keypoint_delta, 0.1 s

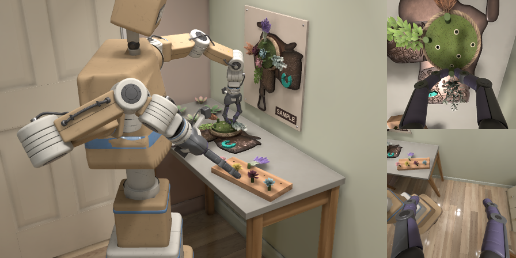R 39 572 1043, 54 74 40, 58 1 -81, 126, tips 0 -74 146, 0 74 147. L 149 904 2045, -5 100 7, 85 0 53, 5, tips 0 11 145, 0 -11 146. Base. Camera 983, -1 42 91, 100 3 0

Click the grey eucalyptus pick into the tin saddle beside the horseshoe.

R500500500500500500500500500 L500507499497499497506499503t500481490i500528484 B500500500
